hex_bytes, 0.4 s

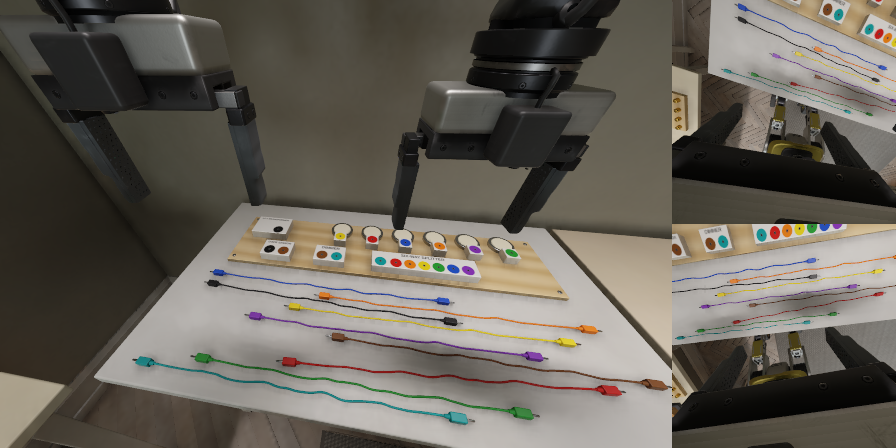R 128 145 190, 0 100 0, 100 0 -5, 110. L -136 109 188, 0 100 0, 100 0 -4, 110. Base. Head 3 39. Camera 487, 0 63 78, 100 0 0

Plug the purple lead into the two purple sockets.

7FD7F78008008008000008017F78008008008000008008006D2800800
